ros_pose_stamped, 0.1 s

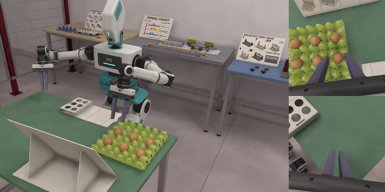R 476 -304 889, 30 25 -92, 65 -76 0, 13. L 583 363 929, 32 1 -95, 1 -100 0, 52. Base. Camera 1494 988 1613, -79 -41 -45, -48 88 4
right_pose: {position: {x: 0.4758, y: -0.3042, z: 0.8888}, orientation: {x: -0.920, y: -0.337, z: -0.186, w: 0.068}}
right_gripper: {position: 0.0127}
left_pose: {position: {x: 0.5833, y: 0.3634, z: 0.9287}, orientation: {x: -0.987, y: -0.007, z: -0.161, w: 0.003}}
left_gripper: {position: 0.0520}
base: {forward: 0.0000, left: 0.0000, turn_left: 0.000}

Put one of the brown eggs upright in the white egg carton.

right_pose: {position: {x: 0.4752, y: -0.3040, z: 0.8893}, orientation: {x: -0.920, y: -0.337, z: -0.186, w: 0.068}}
left_pose: {position: {x: 0.5827, y: 0.3636, z: 0.9292}, orientation: {x: -0.987, y: -0.007, z: -0.162, w: 0.003}}
base: {forward: 0.0467, left: 0.0000, turn_left: 0.000}
